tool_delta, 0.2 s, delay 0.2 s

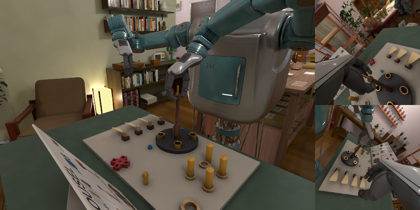R -127 151 781, 0 100 0, 30 0 -95, 35, tips 15 22 124, 21 72 125, 4 72 125. L 65 191 590, 0 100 0, 83 0 56, 26, tips 15 -26 125, 24 -67 126, 6 -67 125. Base. Camera 382, -1 36 93, 100 2 0

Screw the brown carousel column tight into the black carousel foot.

R500500500500500500501t500500500i500499500m500500500 L499500500500499472501t500500500i500500500m500500500 B500500500
